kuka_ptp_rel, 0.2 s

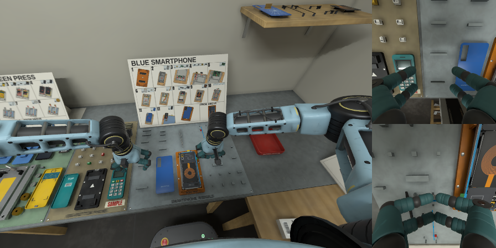R joints 86 45 -111 114 73 -69 -16, 411 -152 31, 6 -1 -100, 1 100 0, 2, tips 19 -8 110, 19 10 110, -19 7 108, -19 -6 108. L joints 100 47 -119 122 -96 68 -16, 380 156 75, 0 0 -100, -1 -100 0, 60, tips 19 38 120, 19 -38 120, -19 -38 120, -19 38 120. Torso joints 687. Base. Head -8 50. Camera 130 -10 600, 64 -8 -77, -13 -99 0

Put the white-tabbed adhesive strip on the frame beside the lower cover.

R: PTP_REL {A1 -0.60, A2 -3.75, A3 -0.78, A4 6.14, A5 -3.22, A6 -1.86, A7 10.33}
R: GRIP(0.0)
L: PTP_REL {A1 -0.03, A2 -0.05, A3 0.00, A4 -0.04, A5 -0.01, A6 -0.01, A7 0.02}
L: GRIP(60.0)
